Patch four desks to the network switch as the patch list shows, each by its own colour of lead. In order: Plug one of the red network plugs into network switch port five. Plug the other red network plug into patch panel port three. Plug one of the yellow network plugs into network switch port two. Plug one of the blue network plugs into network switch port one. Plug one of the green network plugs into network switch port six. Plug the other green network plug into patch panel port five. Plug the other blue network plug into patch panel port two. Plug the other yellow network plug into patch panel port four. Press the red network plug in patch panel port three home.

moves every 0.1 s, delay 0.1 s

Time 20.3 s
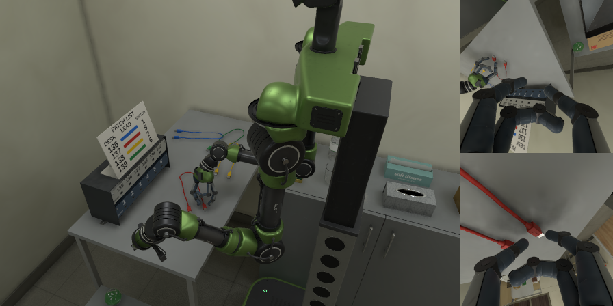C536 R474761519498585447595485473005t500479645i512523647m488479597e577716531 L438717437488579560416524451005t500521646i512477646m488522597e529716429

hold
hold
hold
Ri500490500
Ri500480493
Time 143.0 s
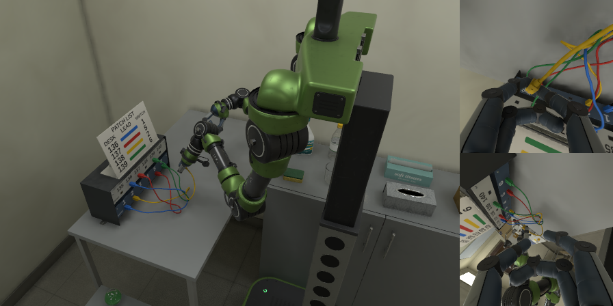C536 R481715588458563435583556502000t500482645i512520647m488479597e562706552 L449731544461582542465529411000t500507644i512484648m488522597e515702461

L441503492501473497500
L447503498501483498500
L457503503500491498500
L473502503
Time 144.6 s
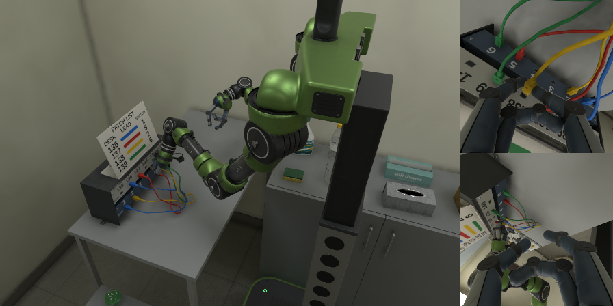C536 R485711594463571440586551506000t500482645i512520647m488479597e561705556 L422734542452584526501531405000t500501641i512479649m488521598e499692474

hold
hold
hold
Lt500505503i500500501
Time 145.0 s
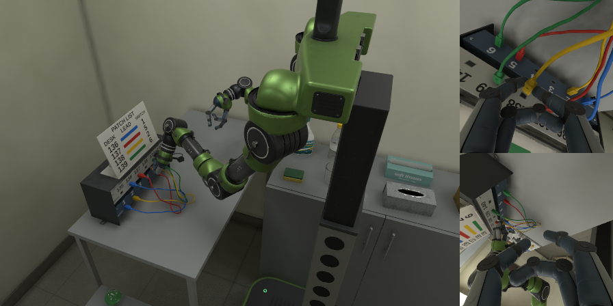C536 R485711594463571440586551506000t500482645i512520647m488479597e561705556 L422734542452584526501531405000t500501641i512479649m488521598e499692474

Lt500508504i500500501
Lt500510504i500501500
Li500501499
Lt500500499
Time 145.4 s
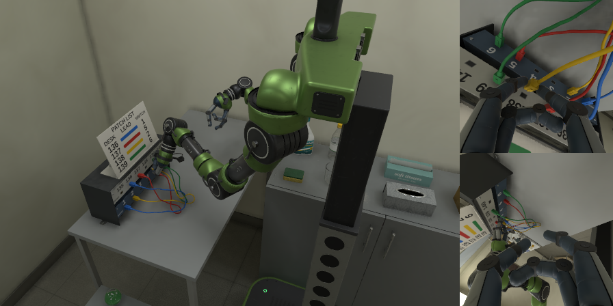C536 R485711594463571440586551506000t500482645i512520647m488479597e561705556 L422734542452584526501531405000t500510646i512479650m488522597e499692474

Lt500493497
Lt500490495
Lt500486493
Lt500486493
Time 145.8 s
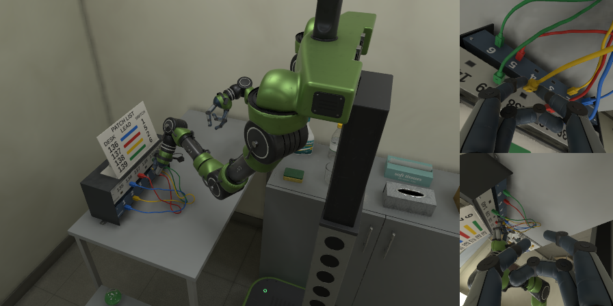C536 R485711594463571440586551506000t500482645i512520647m488479597e561705556 L422734542452584526501531405000t500505643i512477650m488522597e499692474

hold
Lt500494499
Lt500501502
Lt500508505
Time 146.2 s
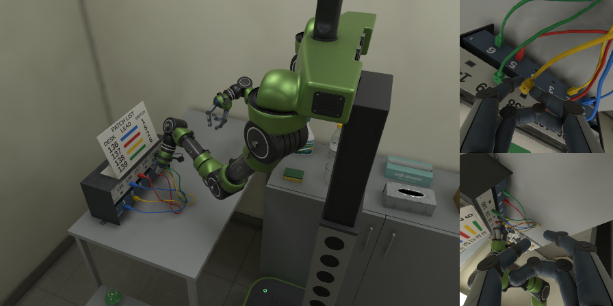C536 R485711594463571440586551506000t500482645i512520647m488479597e561705556 L422734542452584526501531405000t500498640i512473650m488521598e499692474

hold
Lt500507502i500515497
Lt500505500i500521494
Lt500502498i500521493
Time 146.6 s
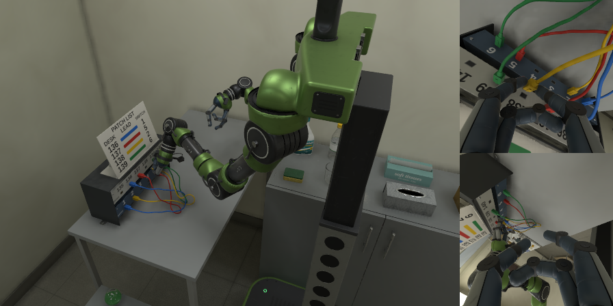C536 R485711594463571440586551506000t500482645i512520647m488479597e561705556 L422734542452584526501531405000t500507645i512480649m488521598e499692474

Lt500496496i500520492
Lt500490494i500520491
Li500520491
hold
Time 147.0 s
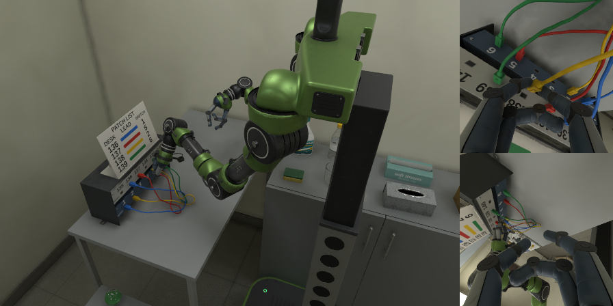C536 R485711594463571440586551506000t500482645i512520647m488479597e561705556 L422734542452584526501531405000t500511643i512486648m488522597e499692474

hold
hold
hold
Lt500499504i500515493
Lt500493503i500517492
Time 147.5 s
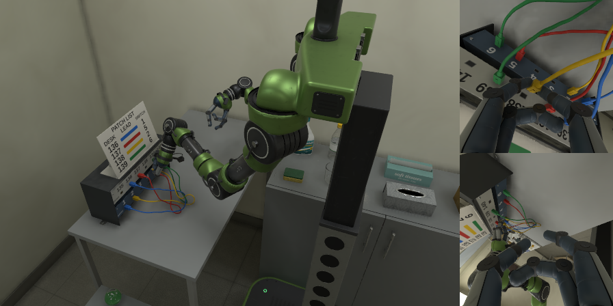C536 R485711594463571440586551506000t500482645i512520647m488479597e561705556 L422734542452584526501531405000t500510643i512486648m488522597e499692474

Lt500490502
Lt500488500
Lt500484496
Lt500482492
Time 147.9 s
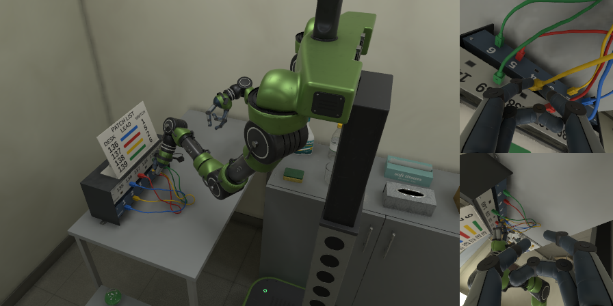C536 R485711594463571440586551506000t500482645i512520647m488479597e561705556 L422734542452584526501531405000t500512649i512488646m488521597e499692474

Lt500485492
hold
hold
hold
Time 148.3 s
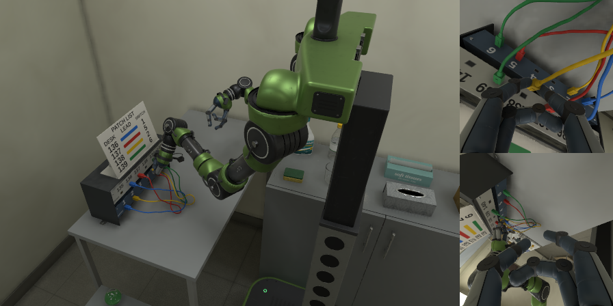C536 R485711594463571440586551506000t500482645i512520647m488479597e561705556 L422734542452584526501531405000t500509648i512485647m488521598e499692474

hold
L502499499499497507500
L504499499497495513500
L506499500496493519500
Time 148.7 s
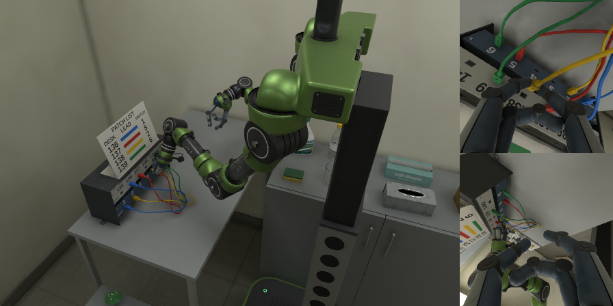C536 R485711594463571440586551506000t500482645i512520647m488479597e561705556 L422734542451583526501531405000t500509647i512485647m488521598e499692474

L506499500495494519500
L504499500497495514500
hold
L501499499500499503500
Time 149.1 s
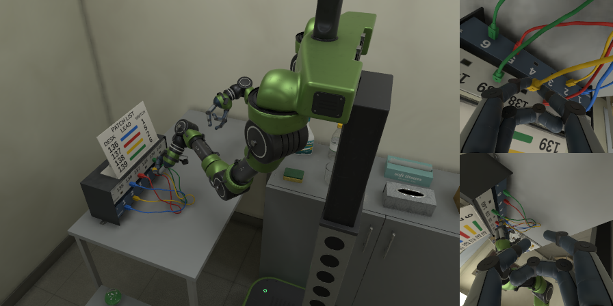C536 R485711594463571440586551506000t500482645i512520647m488479597e561705556 L423733542434573518502526404000t500509647i512485647m488521598e504693474

hold
hold
hold
hold
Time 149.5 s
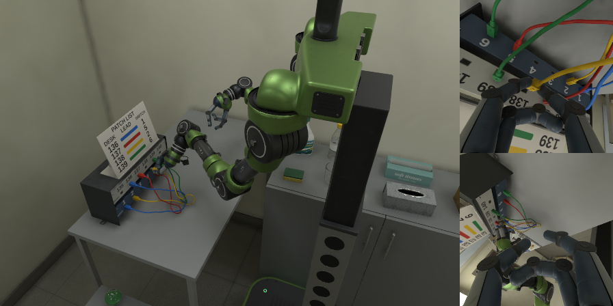C536 R485711594463571440586551506000t500482645i512520647m488479597e561705556 L423733542432571518503526404000t500509647i512485647m488521598e505694475

L495498500500499501500
L490497502
L486497503500499501500
L487498504
L490499503
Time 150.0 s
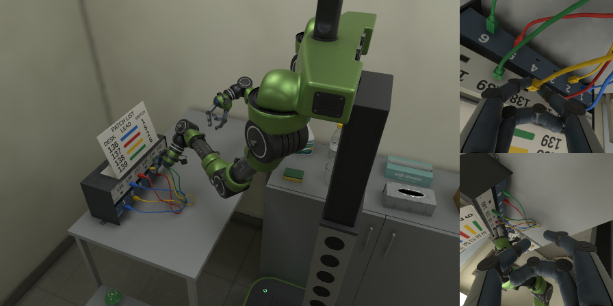C536 R485711594463571440586551506000t500482645i512520647m488479597e561705556 L421733543431570517503526404000t500509647i512485647m488521598e503692476

L492498503
hold
hold
hold
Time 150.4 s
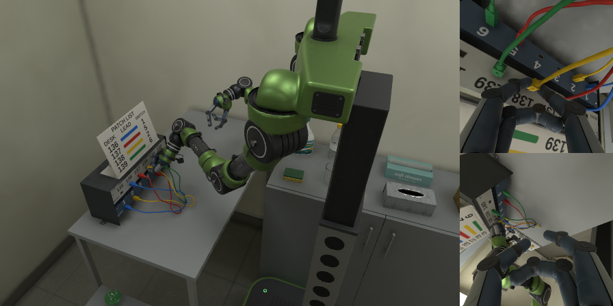C536 R485711594463571440586551506000t500482645i512520647m488479597e561705556 L418733545431570517503526404000t500509647i512485647m488521598e501690478

hold
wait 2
L496499500
L493499501
L491499502
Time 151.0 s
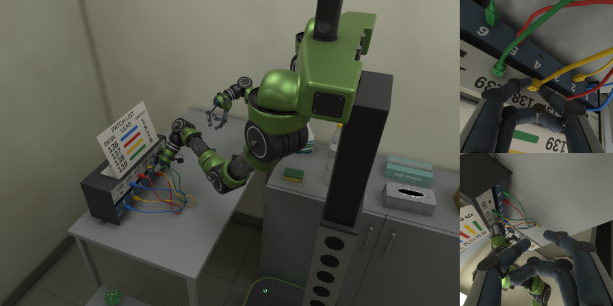C536 R485711594463571440586551506000t500482645i512520647m488479597e561705556 L417733545431570517503526404000t500509647i512485647m488521598e501690478

L490499503
L489500503
L489499503
L490499501t500499498
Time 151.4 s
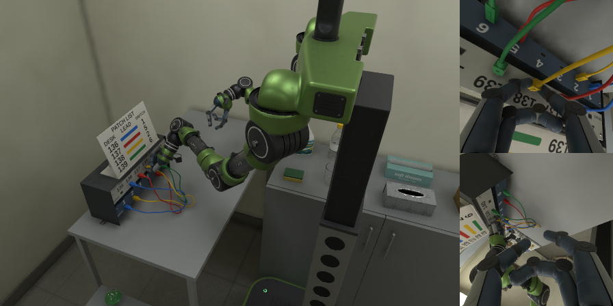C536 R485711594463571440586551506000t500482645i512520647m488479597e561705556 L416733546431571517503526403000t500510647i512487646m488521598e499688480

Lt500498496
L502500496t500498495
L508500493500499501500t500493494
L509500492t500488492
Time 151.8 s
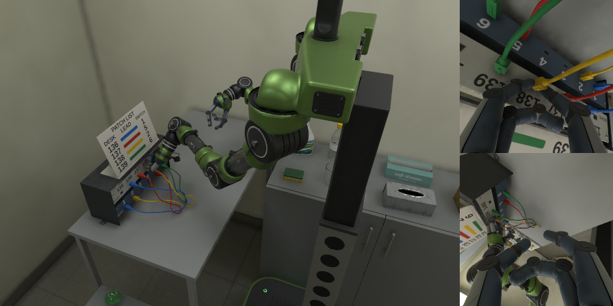C536 R485711594463571440586551506000t500482645i512520647m488479597e561705556 L414732547431570517503526404000t500514646i512490645m488522597e498687481

Lt500484493
hold
hold
hold
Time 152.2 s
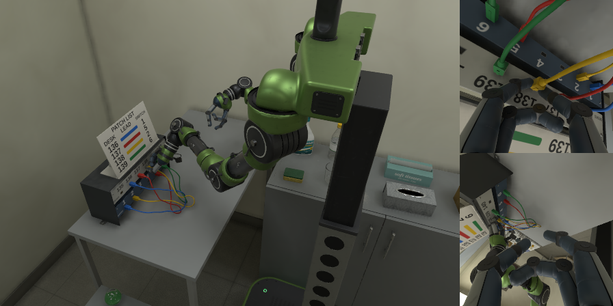C536 R485711594463571440586551506000t500482645i512520647m488479597e561705556 L416732546431570517503526404000t500510643i512487646m488522597e500689479

Li500518492
hold
L500499499t500490496
L496499500
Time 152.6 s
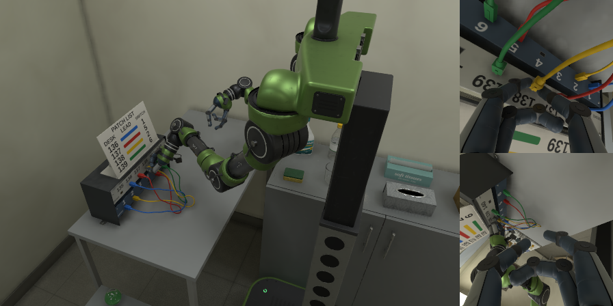C536 R485711594463571440586551506000t500482645i512520647m488479597e561705556 L416733545430570516504526404000t500509643i512486647m488522597e500689479

L492499502
L489499503
L487500504
R499500499 L489500502
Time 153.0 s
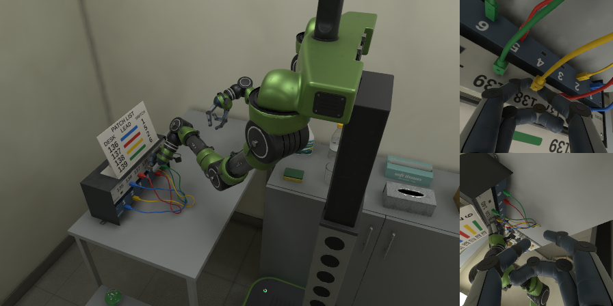C536 R485711594463571440586551506000t500482645i512520647m488479597e561705556 L415732546431570516503526403000t500510643i512486646m488522597e499687481

hold
hold
L497499498i500515494
L503499496
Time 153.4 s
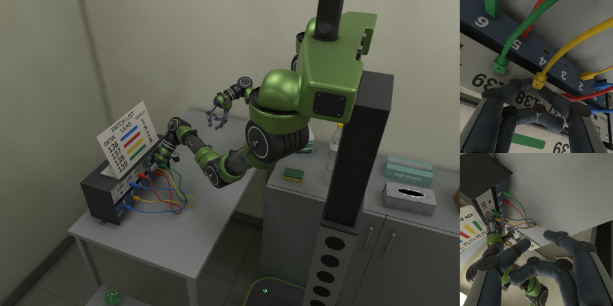C536 R485711594463571440586551506000t500482645i512520647m488479597e561705556 L413733547431570517503526403000t500510644i512488645m488522597e497686482

L509499494
L510499494
hold
hold
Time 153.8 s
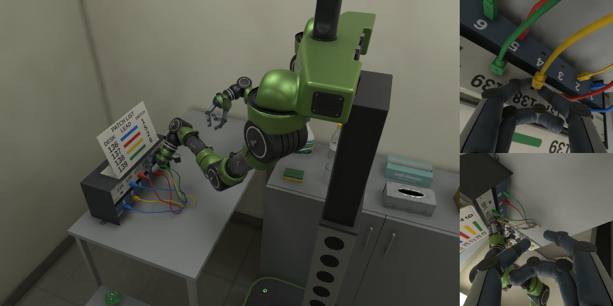C536 R484711594463571440586551507000t500482645i512520647m488479597e561705556 L415733546431570516503526404000t500510644i512487646m488522597e499688480

hold
hold
hold
Lt500511500i500488500
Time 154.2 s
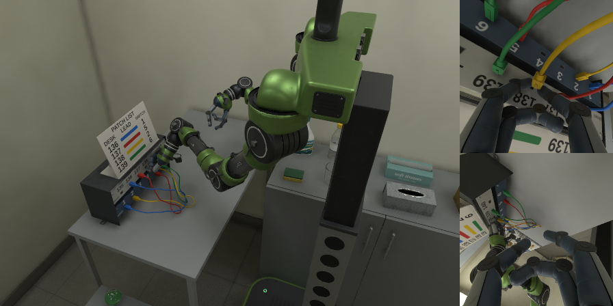C536 R485711594463571440586551506000t500482645i512520647m488479597e561705556 L415732546430570516503526404000t500510644i512487646m488522597e499688480

Lt500514499i500490498
Lt500513498
Lt500508500i500491500
Lt500501502i500497502
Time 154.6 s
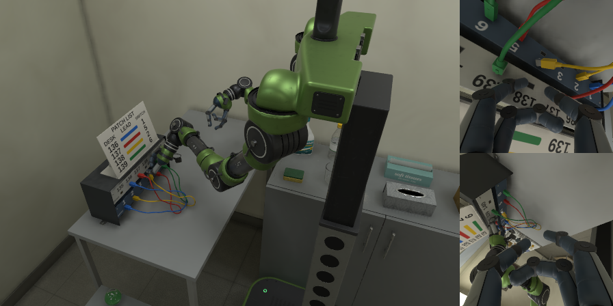C536 R485711594463571440586551506000t500482645i512520647m488479597e561705556 L415732546430570516504526404005t500522642i512478644m488522597e499688480

Lt500498503i500499502
Lt500497502i500502501
Li500502501
hold
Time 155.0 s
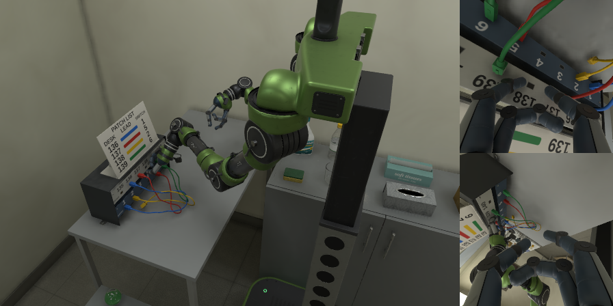C536 R485711594463571440586551506000t500482645i512520647m488479597e561705556 L415733546430570516504526404005t500521645i512476646m488522597e499688480

hold
hold
L505500497500502493500
L509500496500504487500
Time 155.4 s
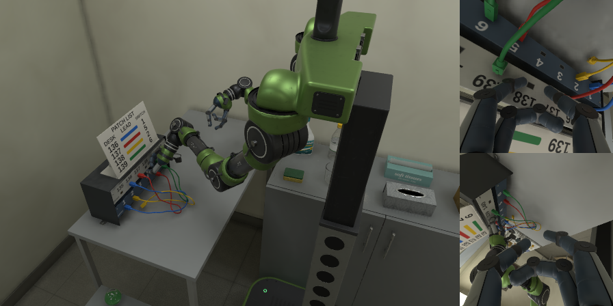C536 R485711594463571440586551506000t500482645i512520647m488479597e561705556 L415733546431570516504526404004t500521645i512477647m488522597e499688480

L511500495500506482500
L512501496501507482500
L509500497501505487500
hold
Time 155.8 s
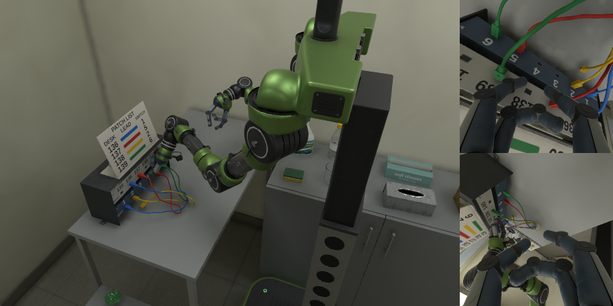C536 R485711594463571440586551506000t500482645i512520647m488479597e561705556 L419733545446582521502526403004t500521645i512477647m488522597e498688479

L502499498500501497500
hold
hold
hold
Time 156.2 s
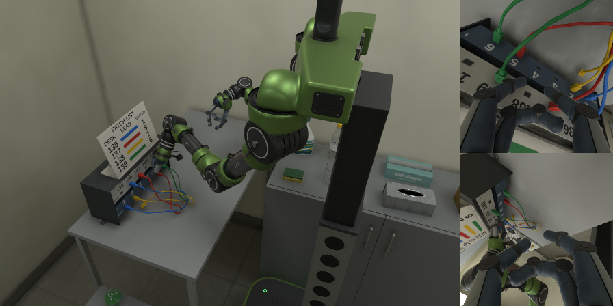C536 R485711594463571440586551506000t500482645i512520647m488479597e561705556 L420733545450584521502525403004t500521645i512477647m488522597e497688478

hold
hold
L500499498
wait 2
Lt500490500i500512500
hold
Li500512500
hold
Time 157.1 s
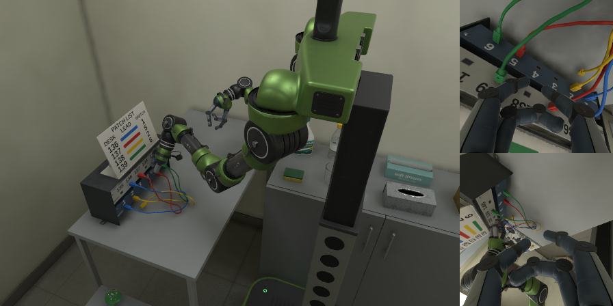C536 R485711594463571440586551506000t500482645i512520647m488479597e561705556 L420733544450584521502525403000t500514645i512484647m488522597e497688478

hold
hold
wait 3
L498499499
L495499500
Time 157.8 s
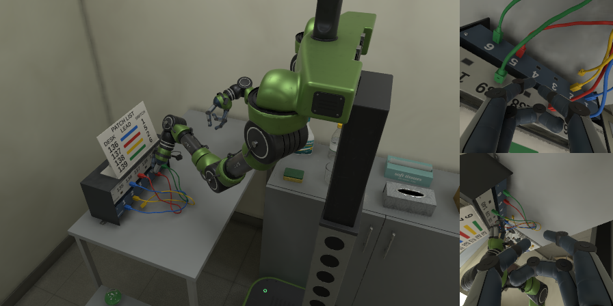C536 R485711594463571440586551506000t500482645i512520647m488479597e561705556 L420733544450584521502525403000t500511645i512490647m488522597e497688478

L493499501
L492499502
L493499502
L494499501
